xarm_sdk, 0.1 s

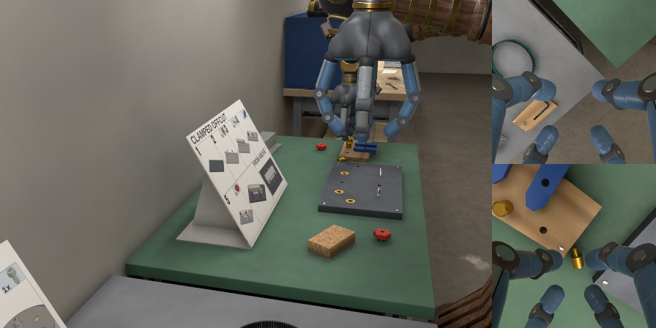R 539 -204 921, 1 0 -100, 16 99 0, 41, tips 0 -31 179, 30 0 179, 0 30 179, -30 0 179. L 438 678 1184, 0 0 -100, 0 -100 0, 60, tips 0 40 179, 40 0 179, 0 -40 179, -39 0 179. Base. Camera 396 1501 1397, 27 -91 -33, -96 -28 -1
right.set_servo_cartesian([539.2, -204.3, 921.2, 179.9, 0.4, 170.7])
right.set_gripper_position(179)
right.move_thumb(0.0, -30.5, 178.6)
right.move_index(30.3, 0.1, 178.8)
right.move_middle(0.3, 30.3, 179.0)
right.move_ring(-30.1, 0.4, 178.9)
left.set_servo_cartesian([438.3, 678.1, 1184.3, -180.0, -0.1, 0.0])
left.set_gripper_position(261)
left.move_thumb(0.0, 40.0, 178.9)
left.move_index(39.7, 0.0, 178.6)
left.move_middle(-0.1, -39.5, 178.6)
left.move_ring(-39.3, 0.0, 178.7)
base.move(0.0, 0.0, 0.0)

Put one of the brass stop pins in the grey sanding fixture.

right.set_servo_cartesian([539.8, -219.4, 921.8, 180.2, 0.3, 170.7])
right.set_gripper_position(173)
right.move_thumb(0.0, -30.6, 179.1)
right.move_index(30.1, 0.1, 178.8)
right.move_middle(0.3, 29.9, 179.0)
right.move_ring(-30.0, 0.4, 178.9)
left.set_servo_cartesian([438.5, 678.3, 1184.2, -180.0, -0.1, 0.0])
left.set_gripper_position(259)
left.move_thumb(0.0, 39.9, 178.9)
left.move_index(40.1, 0.0, 178.8)
left.move_middle(0.0, -39.9, 178.7)
left.move_ring(-40.2, 0.0, 178.7)
base.move(0.0, 0.1, 0.0)
